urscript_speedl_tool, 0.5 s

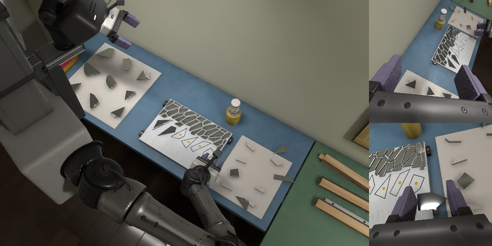R 92 1238 505, 43 61 67, 84 1 -55, 53. L -202 982 897, 80 57 -18, -23 0 -97, 94. Base. Camera 1323, -1 88 48, 100 1 0

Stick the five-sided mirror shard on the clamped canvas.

speedl(in_tool([0.016, -0.021, 0.020, -0.92, 0.00, 0.70]), a=5) # right
rq_move(125) # right
speedl(in_tool([0.000, 0.000, 0.000, 0.00, 0.00, 0.00]), a=5) # left
rq_move(0) # left
set_base([0.000, 0.000, 0.000])
